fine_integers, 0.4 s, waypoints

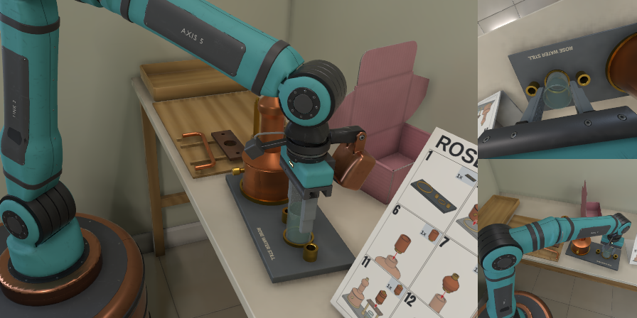R 578 -418 64, 0 0 -100, -3 100 0, 45. Camera 324 -1004 531, 21 84 -49, 97 -23 2
57761,-41817,6370,464,-31383,10,4459

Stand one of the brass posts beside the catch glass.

57737,-41895,6930,521,-31395,30,5816
